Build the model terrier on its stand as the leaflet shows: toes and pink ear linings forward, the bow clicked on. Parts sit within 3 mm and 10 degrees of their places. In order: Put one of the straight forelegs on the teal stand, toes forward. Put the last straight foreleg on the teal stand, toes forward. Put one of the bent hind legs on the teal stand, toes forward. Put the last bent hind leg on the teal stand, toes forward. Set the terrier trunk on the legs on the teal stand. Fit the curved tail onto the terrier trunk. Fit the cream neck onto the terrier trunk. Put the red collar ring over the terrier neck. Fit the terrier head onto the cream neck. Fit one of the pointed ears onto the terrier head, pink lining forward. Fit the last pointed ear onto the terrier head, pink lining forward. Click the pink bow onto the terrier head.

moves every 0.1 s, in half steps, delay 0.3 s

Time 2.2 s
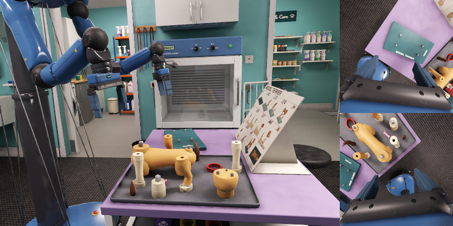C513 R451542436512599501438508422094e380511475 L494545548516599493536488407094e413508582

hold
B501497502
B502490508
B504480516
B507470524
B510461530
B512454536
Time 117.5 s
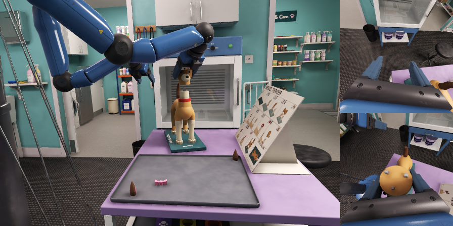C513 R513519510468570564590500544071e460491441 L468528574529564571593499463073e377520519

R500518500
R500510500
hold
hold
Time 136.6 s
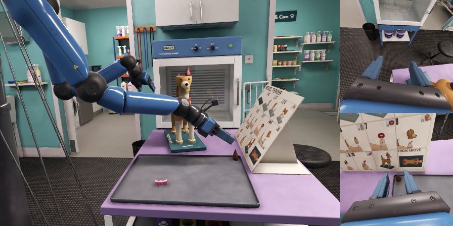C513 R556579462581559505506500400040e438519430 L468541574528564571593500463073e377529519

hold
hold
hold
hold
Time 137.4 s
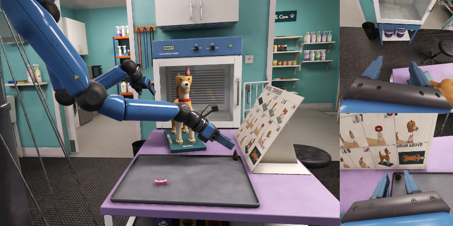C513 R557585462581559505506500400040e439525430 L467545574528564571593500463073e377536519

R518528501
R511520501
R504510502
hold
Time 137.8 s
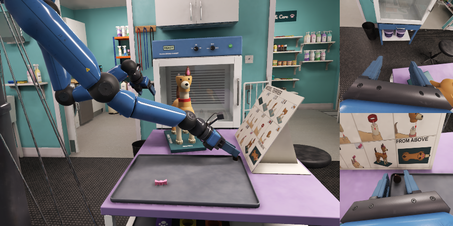C513 R562592462581559505506500400040e450518434 L468545574528564571593500463073e377536519

hold
hold
hold
R500500500500500500460
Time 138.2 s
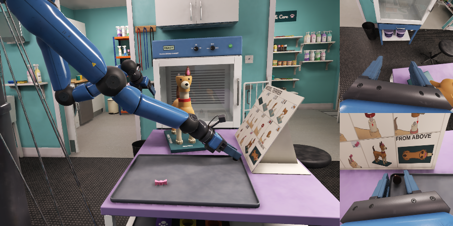C513 R563594463581559505506500400040e453516435 L468545574528564571593500463073e377536519

hold
hold
hold
hold
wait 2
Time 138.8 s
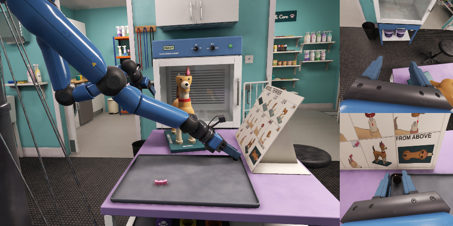C513 R563594463581559505506500400025e453516435 L468545574528564571593500463073e377536519

hold
R497476497
R488454492500502500500
R457460473500514500500
R426478449502526499500
R410494436500532497500
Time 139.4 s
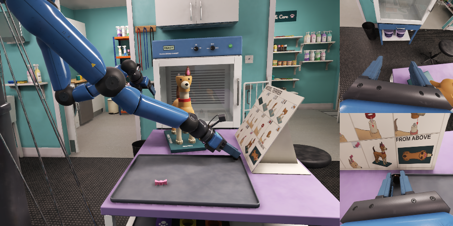C513 R563592462581559505506500400022e450518434 L468545574528564571593500463073e377536519

R410504433500532497500
R428514445500526497500
R450518463499516498500
R474514480499508498500
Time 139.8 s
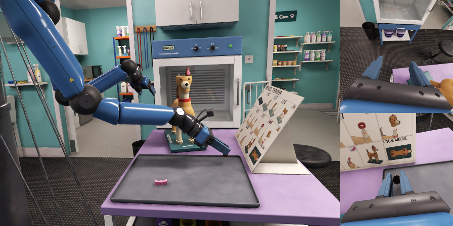C513 R549586453580559493490501400022e431530427 L468545574528564571593500463073e377536519

hold
hold
hold
R500510500500500503500
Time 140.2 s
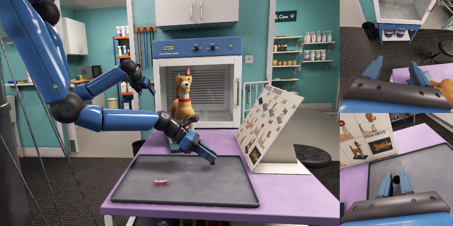C513 R537589445580558482477501403022e420534423 L468545574528564571593500463073e377536519

R500518500
R500520500500498503500
R500516500498498501513
R500508500500500500500
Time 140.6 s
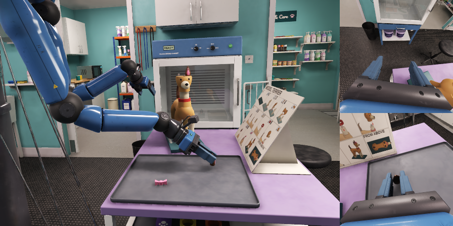C513 R537590445579558482477501403022e420533424 L468545574528564571593500463073e377536519

hold
hold
hold
hold
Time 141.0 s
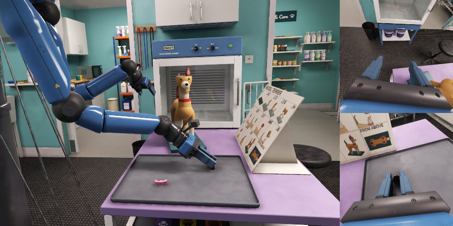C513 R537594445579559482478500403028e422533424 L468545574528564571593500463073e377536519

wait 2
R485480504 L481494528500504500500
R472462507 L463488556500508500500
R471456505501496494500 L451486567499512498500
R478460502498492488500 L451488567500512500500
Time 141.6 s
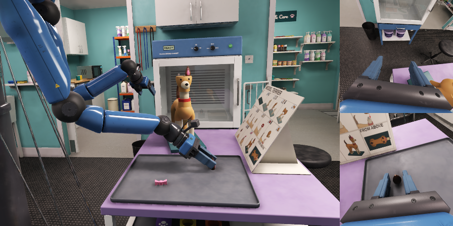C513 R537593445579559482478500403035e420534424 L467545575529564571593500462073e376536519

R490472498496486480500 L461494554500508500500
R503484495494482474500 L475500536500506500500
R508490494494478474500 L489502519
R507490497496474475500
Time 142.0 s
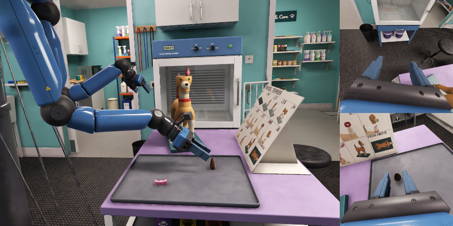C513 R531584446583554485482501402035e411536420 L457542589534565568589500455073e370537518

R506490495495472478500 L500500500
R506490498495470478500
R503492497495468481500
R503492497494468487500
